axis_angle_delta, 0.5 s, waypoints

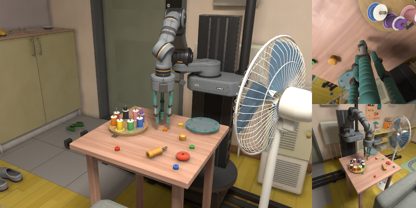R 560 -23 55, 0 -1 -100, 0 -100 1, 38. Base. Camera 1534 492 550, -81 -46 -36, -49 87 0

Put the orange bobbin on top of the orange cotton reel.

position: -0.1 1.2 -1.9; rotation: 0.86 -0.50 -0.07 0.4
